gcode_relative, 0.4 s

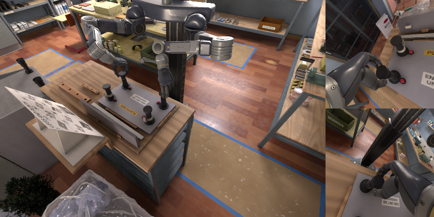R 385 -153 1004, 0 -1 -100, -94 34 0, 44, tips 15 15 124, 24 73 126, 6 74 125, -10 40 66, -22 39 59. L 431 180 1003, -1 0 -100, -75 -66 0, 42, tips 16 -17 124, 24 -75 126, 6 -73 125, -10 -40 65, -21 -40 59. Base. Camera 1001 509 1605, -57 -34 -75, -48 88 -4

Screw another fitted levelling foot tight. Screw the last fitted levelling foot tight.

T1 G91 G1 X0.2 Y1.1 Z-0.7 A0.1 B-0.2 C-45.5 S26.4
T1 M100 (thumb) 1.2 12.4 -1.6
T1 M100 (index) -0.5 -6.1 -0.6
T1 M100 (middle) 0.0 -5.8 -1.9
T1 M100 (ring) 0.1 0.1 -4.4
T1 M100 (little) 0.9 0.5 -4.0
T2 G91 G1 X0.7 Y-0.6 Z0.1 A-0.2 B0.0 C-42.9 S26.0
T2 M100 (thumb) 0.5 -4.2 -0.1
T2 M100 (index) -0.6 3.5 0.1
T2 M100 (middle) 0.0 3.8 -0.1
T2 M100 (ring) 0.0 0.1 -2.7
T2 M100 (little) 0.8 -1.1 -2.6
